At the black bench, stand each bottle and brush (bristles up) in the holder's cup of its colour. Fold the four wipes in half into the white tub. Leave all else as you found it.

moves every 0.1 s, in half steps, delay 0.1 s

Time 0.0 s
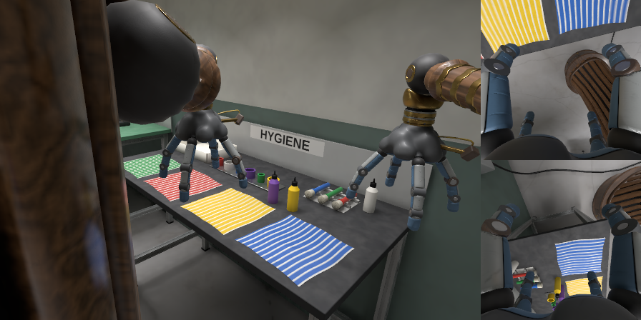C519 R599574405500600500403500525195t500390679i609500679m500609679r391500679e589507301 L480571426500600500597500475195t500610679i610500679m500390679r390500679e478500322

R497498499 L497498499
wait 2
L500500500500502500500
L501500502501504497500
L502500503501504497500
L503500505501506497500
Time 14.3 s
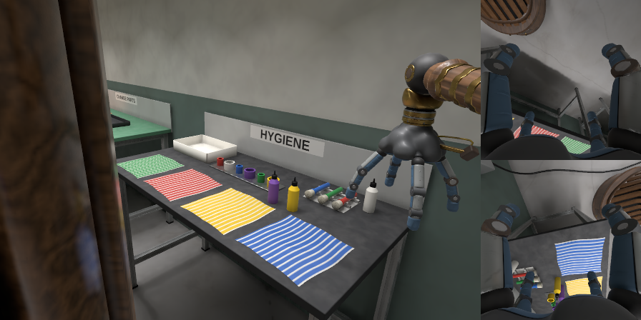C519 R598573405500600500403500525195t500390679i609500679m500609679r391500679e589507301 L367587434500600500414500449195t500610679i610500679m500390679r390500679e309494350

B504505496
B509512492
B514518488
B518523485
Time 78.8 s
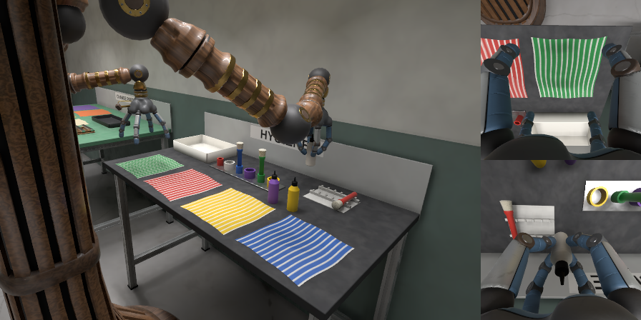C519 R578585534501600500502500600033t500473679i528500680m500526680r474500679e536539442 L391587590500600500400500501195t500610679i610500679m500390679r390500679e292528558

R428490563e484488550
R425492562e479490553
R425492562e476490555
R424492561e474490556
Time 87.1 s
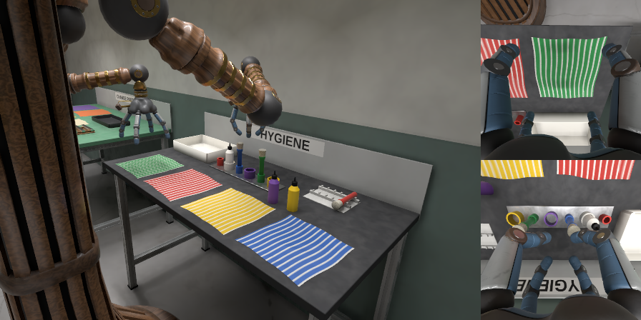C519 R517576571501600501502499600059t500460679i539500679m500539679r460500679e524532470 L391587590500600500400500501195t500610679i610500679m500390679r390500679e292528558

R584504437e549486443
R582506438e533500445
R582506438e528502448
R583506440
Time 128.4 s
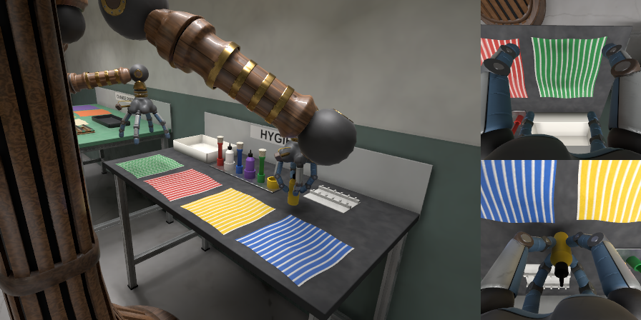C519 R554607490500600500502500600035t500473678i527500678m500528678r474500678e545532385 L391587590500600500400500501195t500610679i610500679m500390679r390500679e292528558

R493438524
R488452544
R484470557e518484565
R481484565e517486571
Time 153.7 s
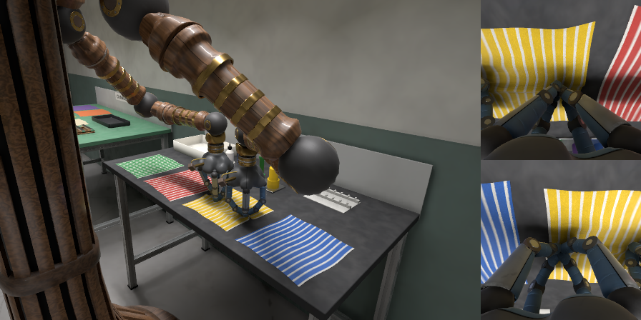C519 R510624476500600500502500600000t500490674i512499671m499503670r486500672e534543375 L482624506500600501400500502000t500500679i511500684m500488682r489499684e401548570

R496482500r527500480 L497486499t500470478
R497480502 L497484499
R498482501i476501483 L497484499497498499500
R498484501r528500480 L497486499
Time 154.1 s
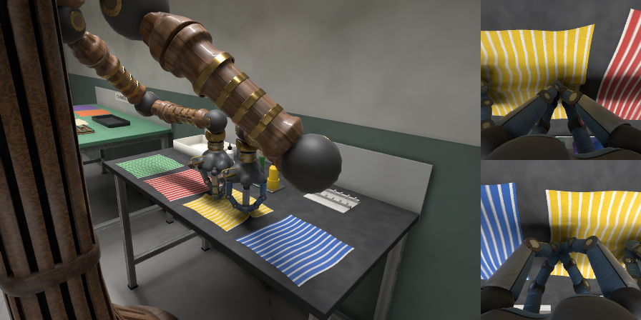C519 R510620476500600501502499600000t500490674i512499671m499503670r486500672e535542374 L482621505500600500400500502000t500500679i511499684m500488682r489499684e402547571

R497486499 L497488499
R496486500t500521485 L497490499
R497490499 L497492499
R498494501r528500479 L496494500
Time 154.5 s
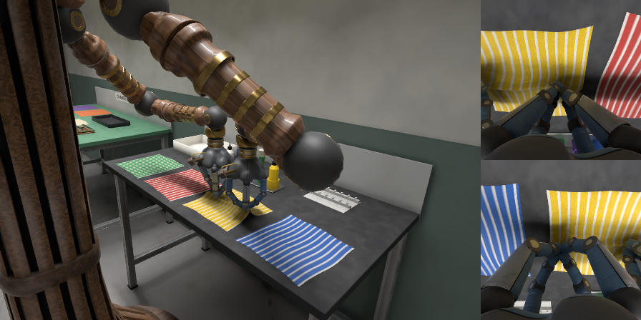C519 R510617476500600501502499600000t500490674i512499671m499503670r486500673e535541375 L482618505500600499400500501000t500500679i511499684m500488682r489499684e401547571

R498496501
hold
Lt500506500i495500495m500506497r505501495
Lt500507500i496500495m500505497r504501495
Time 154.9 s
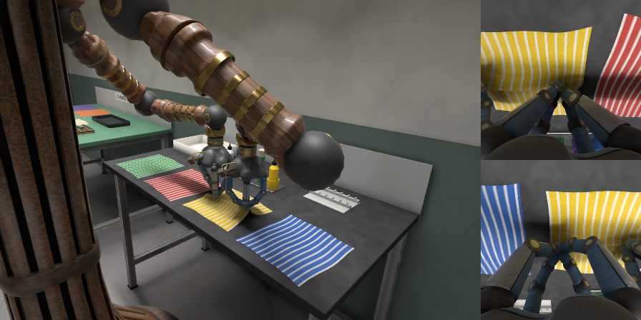C519 R510616476500600500502500600000t500490675i512499671m499503670r486500673e536541375 L482618505500600499400500501000t500500679i511499684m500488682r489499684e401547571

Lt500506499m500505497r505500495
Lm500504497r506499496
Lt500501500i491498495m500506496r509498495
Lm500506496
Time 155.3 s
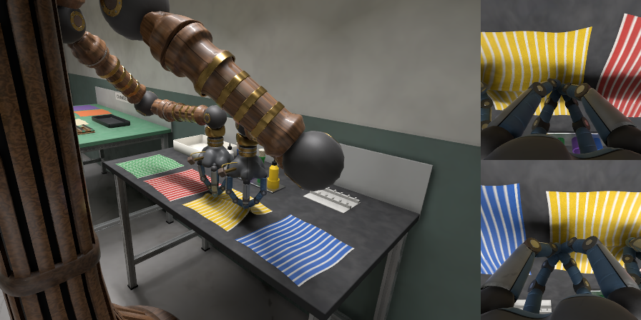C519 R510616476500600500502500600000t500490675i512499671m499503670r486500673e536541375 L482618505500600499400500501000t500504677i514501683m500488681r486501683e401547571

Lt500500499i489498494m500508496r511498494
R497498499 L498498501t500501500m500508496
L498496501
R497496499 L497492499i490498495r510498495
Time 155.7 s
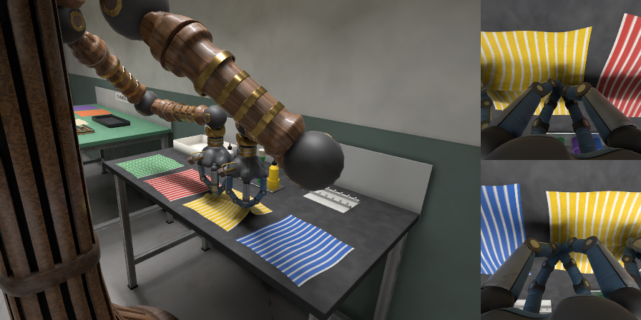C519 R510616476500600500502500600000t500490675i512499671m499503670r486500673e536541375 L482618505500600499400500501000t500503676i513501682m500488681r487500682e401547571

R497492499 L497488499m500507496r509498495
R497492499 L498486501i491498495
R498490501 L498484501
R498490501 L497480499
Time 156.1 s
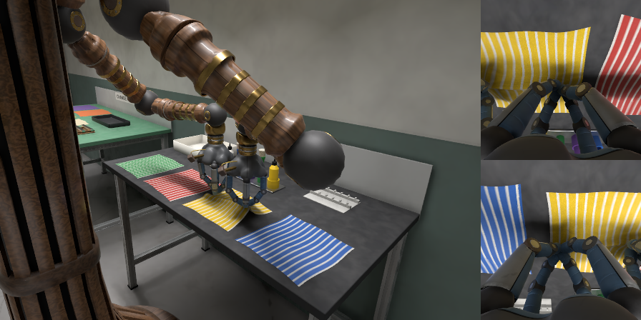C519 R510615476500600500502500600000t500490675i512499671m499503670r486500673e536540375 L482616505500600499400500501000t500503676i514501682m500488680r486500682e402546572

R497488499 L497480499502502499500
R496488500 L498480501i491498495m500506496r509498495
R496488500 L498480501t500502500i492497495
R498490501 L497482499r508498495
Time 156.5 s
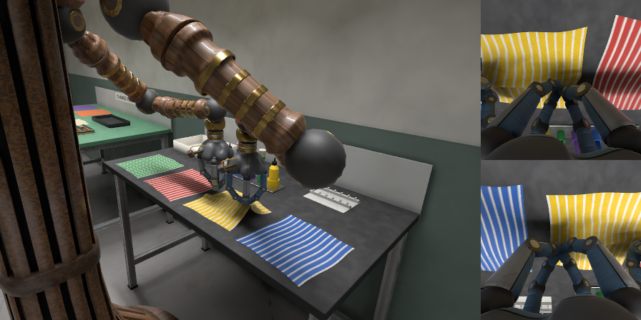C519 R510613476500600501502499600000t500490675i512499671m499503670r486500673e536540375 L482611505500600500400500502000t500503675i514500682m500488680r486500682e403545573

R498492501 L497484499i492498496m500506497r508498496e509490504
R497492499 L497486499
R497494499 L497490499
R497496499 L498492501
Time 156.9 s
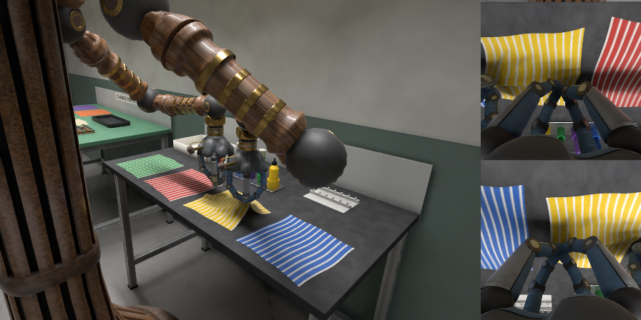C519 R510611476500600501502499600000t500490675i512499671m499503670r486500673e537539375 L482608505500600500400500502000t500503675i514500682m500488680r486500682e404544573

Li493497496r507497496
hold
Lt500502501
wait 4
R497496499 Lm500505498
hold
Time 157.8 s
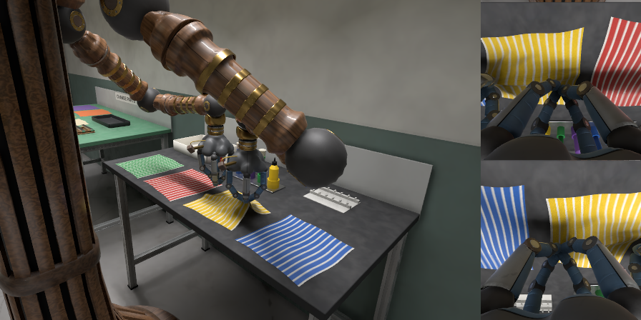C519 R510611476500600500502500600000t500490675i512499671m499503670r486500673e537539375 L482607505500600500400500502000t500503674i514500681m500488680r486500681e404543574

Li494497497m500505497r506497497
Lm500505497
hold
Lt500503501
L497500499t500507502i499497498m500500499r501497498
Lt500520504i512497500m500486501r488497500
L496502500t500527503i524498500m500474501r476498500
L497504502t500526501i524500500m500475500r476500500
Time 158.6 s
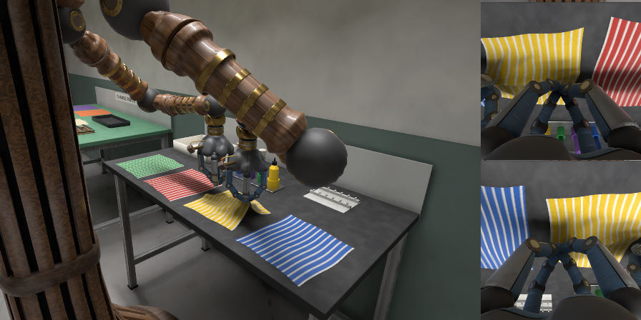C519 R510611476500600500502500600000t500490675i512499671m499503670r486500673e537539375 L482607505500600500400500502007t500512676i516497680m500485679r484497680e404543574

L497506502t500515500i515501500m500485500r485501500
L497506502i506501499r494501499
L497506502t500501501i501501499m500499500r499501499
L497508502i499501499m500501499r501501499
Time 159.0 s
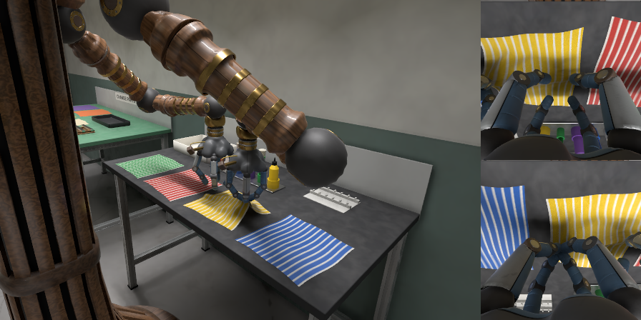C519 R510611476500600500502500600000t500490675i512499671m499503670r486500673e537539375 L482609505500600500400500502055t500537677i538498680m500462680r462498680e403544573

L497510502t500499501
L497512502i499501500m500501500r502501500
L497514502t500499500i498501500m500501500
L496514500
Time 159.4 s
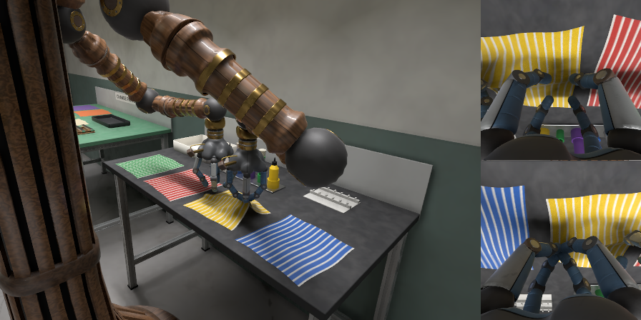C519 R510611476500600500502500600000t500490675i512499671m499503670r486500673e537539375 L482611506500600500400500502053t500536679i537499679m500463679r463499679e402545573

L496514500t500499500m500501500
L497514502
L497514502m500501500r501501500
L497516502
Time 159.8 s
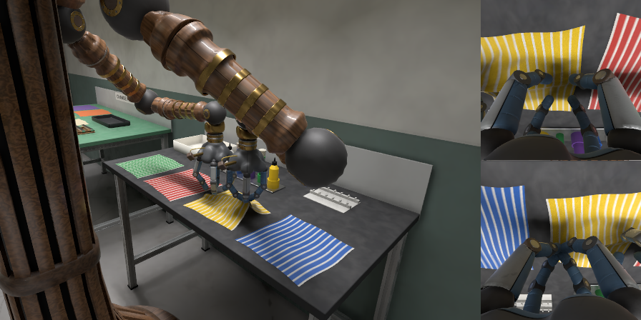C519 R510611476500600500502500600000t500490675i512499671m499503670r486500673e537539375 L482615506500600500400500502051t500535678i536499679m500464679r464499679e401546573

L497516499
L497514499
L497514499
L498514501
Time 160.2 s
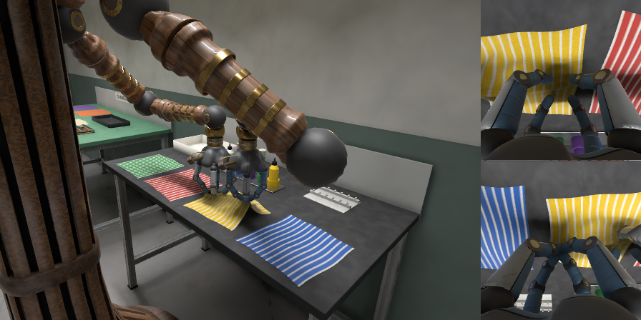C519 R510611476500600500502500600000t500490675i512499671m499503670r486500673e537539375 L482618506500600500400500502051t500535678i536499679m500465679r465500679e400547572

L498514501e503498501
L497514499
L497514499
L497512499
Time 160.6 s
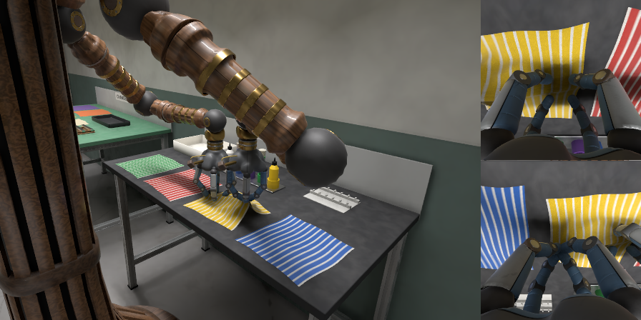C519 R510611476500600500502500600000t500490675i512499671m499503670r486500673e537539375 L482622506500600500400500502051t500535678i536499679m500465679r465500679e400547572

L497510499
L496508500
L497506502
L498504501
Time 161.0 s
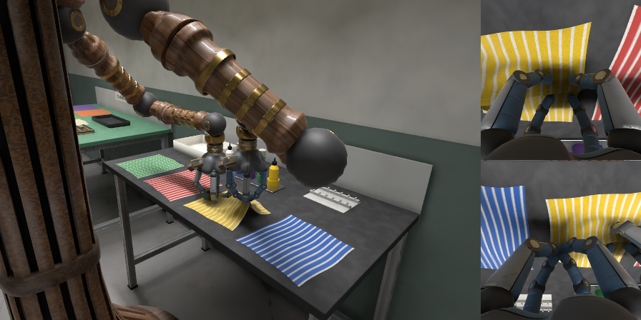C519 R510611476500600500502500600000t500490675i512499671m499503670r486500673e537539375 L482625506500600500400500502051t500535678i536499679m500465679r465500679e400548571

hold
Li499501499r499500500
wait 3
Li499500500m500501500
Lt500496500i495500500m500505500r504500500
hold
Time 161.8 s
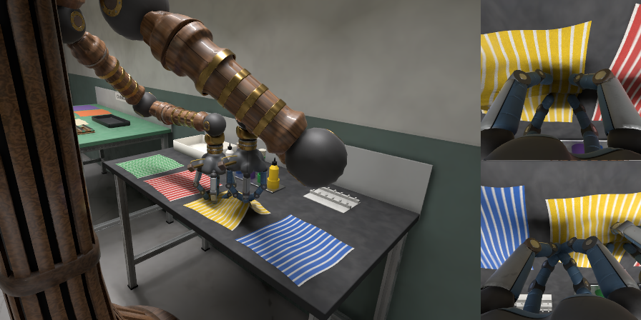C519 R510611476500600500502500600000t500490675i512499671m499503670r486500673e537539375 L482625507501600500400501502050t500535679i535500679m500465679r466500678e400548571

Ri475501482 Lt500496500i495500500m500505500r504500500
Lt500496500i495500500m500501499r505499500
Rm501474479 Lt500496500i495500500r505499500
Lt500496501i494500500r505499500
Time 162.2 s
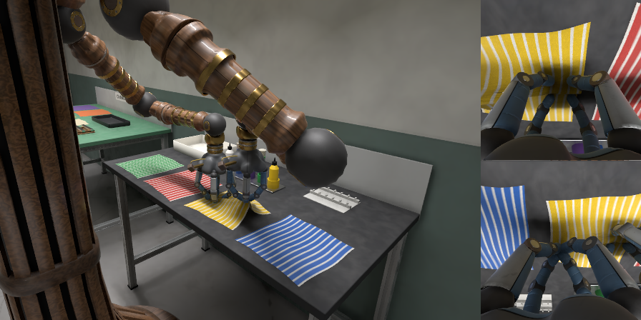C519 R510611476500600500502500600000t500490675i512499671m499503671r486500673e537539375 L482625507501600500400501502042t500529679i530499679m500468679r469500679e400548571

Lt500496500i494501499r500500499
Lt500495500i493501499r500500499
Lt500494499i493501499
Lt500500499i493501499
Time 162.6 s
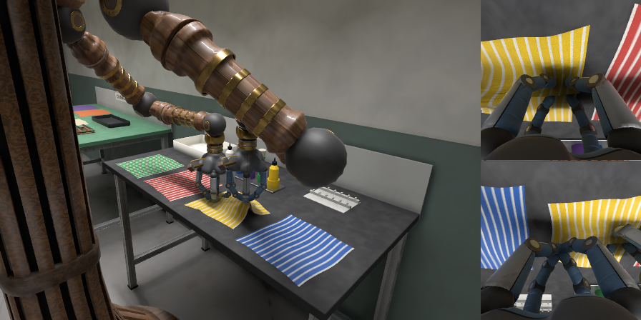C519 R510611476500600500502500600000t500490675i512499671m499503671r486500673e537539375 L482625507500600500400500502038t500526679i525499680m500468678r470500679e400548571

Li493501499
Lt500502500i493501499
Li493501499
R497498502 Lt500501501i493501499
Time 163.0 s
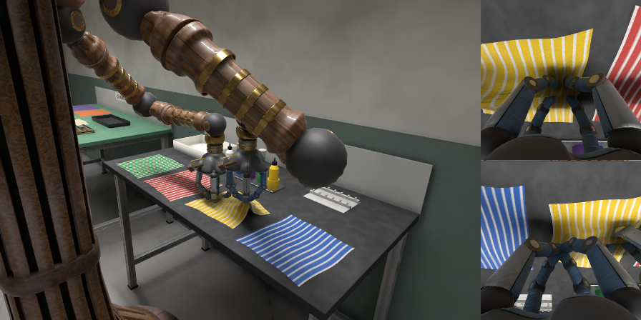C519 R510611476500600501502499600000t500490675i512499671m499503671r486500673e537539375 L482625506500600499400500502038t500525678i521499680m500468678r470500679e400548571

Li492501498
Li491501498
Li491501498
Li491501498
Li490501498
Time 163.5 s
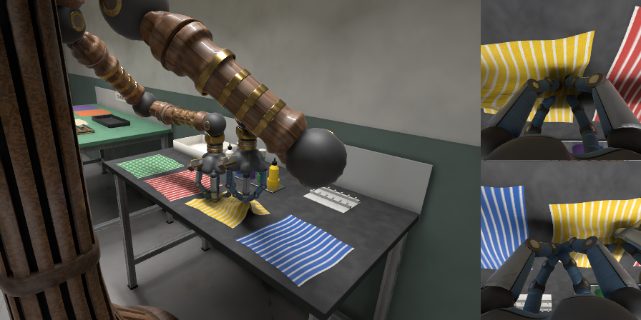C519 R510611476500600501502499600000t500490675i512499671m499503671r486500673e537539375 L482624506500600499400500502039t500526679i517499681m500468678r470500679e400548571

Li490501497
Li488501499
Li488501498
Lt500498499i489501497
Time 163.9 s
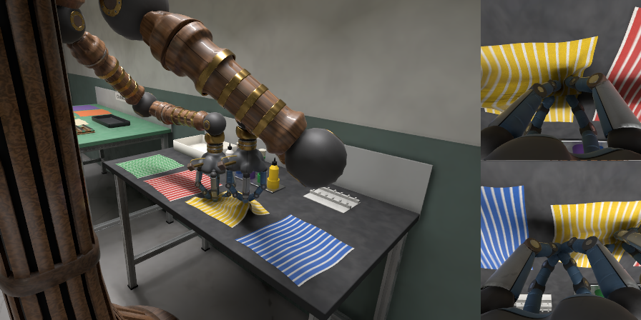C519 R510611476500600501502499600000t500490675i512499671m499503671r486500673e537539375 L482624506500600499400501502039t500526679i511499683m500468678r470500679e400548571

Lt500495498i489501492m500505498r505500498
Lt500492496i485501489m500509496r509500496
Li487501490m500509496r509500496
hold
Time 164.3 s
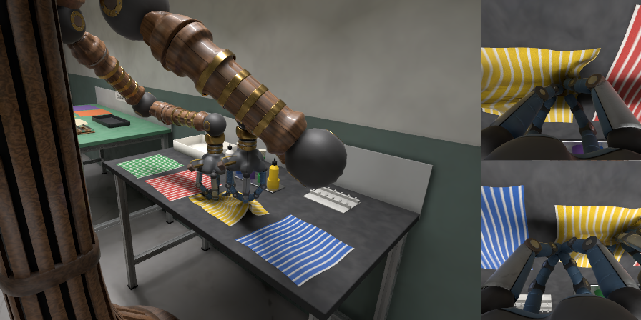C519 R510611476500600501502499600000t500490675i512499671m499503671r486500673e537540375 L482625506500600499400500502027t500520677i503497678m500473676r476500676e400548571

Li493503495
Li493502496
Lt500499500
hold
